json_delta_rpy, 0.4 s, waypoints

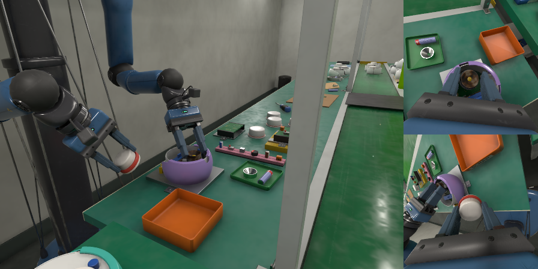R 352 -96 123, 20 58 -79, -16 -78 -61, 49. L 442 75 91, 55 -33 -77, -51 -86 0, 47. Base. Camera 798 -455 383, -49 79 -36, 85 52 -2

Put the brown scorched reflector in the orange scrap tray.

{"right": {"position": {"x": -0.1, "y": -0.3, "z": 0.3}, "grip": 0.44}, "left": {"position": {"x": 0.1, "y": -0.2, "z": -0.1}, "rotation": {"roll": 0.1, "pitch": 0.0, "yaw": 0.0}, "grip": 0.47}, "base": {"forward": -0.1, "left": 0.1, "turn_left": 0.0}}
